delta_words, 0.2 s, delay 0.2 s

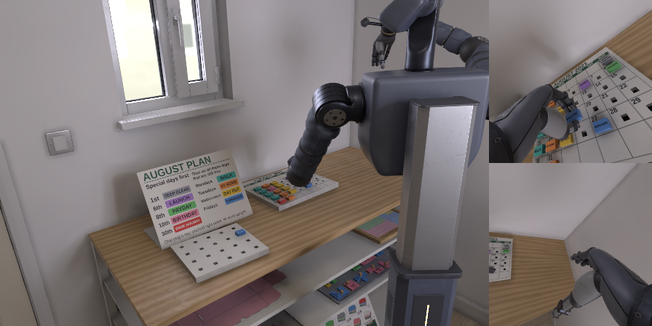R 551 169 1579, 0 100 0, 6 0 100, 96, tips 15 -12 123, 21 106 124, 4 106 125, -13 107 122, -28 104 102. L 214 659 1605, -5 100 5, 67 7 -74, 17, tips 15 -31 124, 24 -63 125, 7 -63 125, -10 -43 56, -22 -42 51. Base. Camera 745, -2 34 94, 100 6 0

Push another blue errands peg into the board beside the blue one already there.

R right 0 tipaway 0 L right 21 down 11 away 40 cw 6 close 15t501484495i498506498m499507497r500500500l501501501 B500500500
